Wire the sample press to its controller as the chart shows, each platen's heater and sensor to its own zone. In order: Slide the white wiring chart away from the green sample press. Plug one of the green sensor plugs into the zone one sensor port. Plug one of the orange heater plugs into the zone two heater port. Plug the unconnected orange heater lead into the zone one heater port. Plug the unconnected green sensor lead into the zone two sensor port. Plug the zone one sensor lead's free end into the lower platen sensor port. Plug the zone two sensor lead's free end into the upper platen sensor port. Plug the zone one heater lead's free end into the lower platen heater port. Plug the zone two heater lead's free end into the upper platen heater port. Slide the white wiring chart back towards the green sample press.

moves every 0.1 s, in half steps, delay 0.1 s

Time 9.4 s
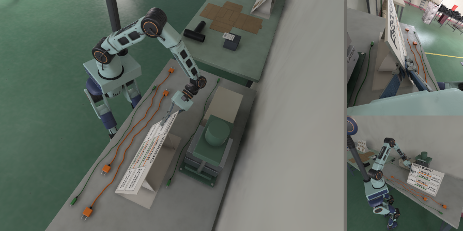C557 R500727377441550436421450535002e486627441

R467500422
R467500422
R469500423
R469500420500502500500
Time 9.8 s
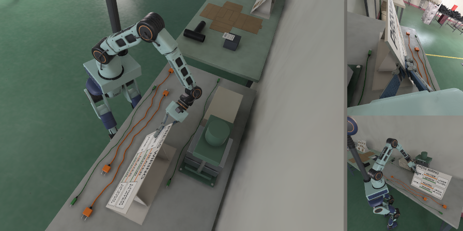C557 R492727360440550437421450535002e483628433

R469500420
R466500420
R467500422
R467500422
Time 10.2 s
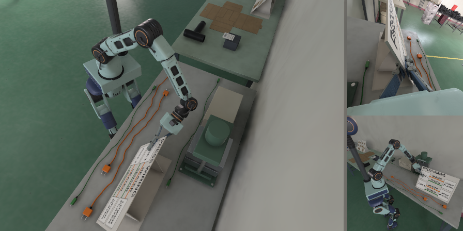C557 R485727343440550437421450536002e480630426

R469500423
R467500422500500500500
R467500422e483518456
R472500431500502500500
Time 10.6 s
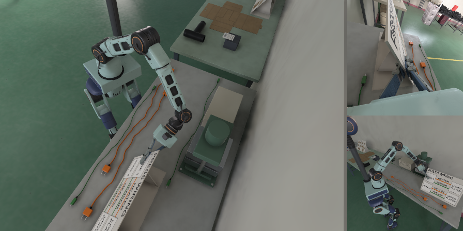C557 R478727326439550438422450536002e478634417

R479500445
R486500461
R490500475
hold
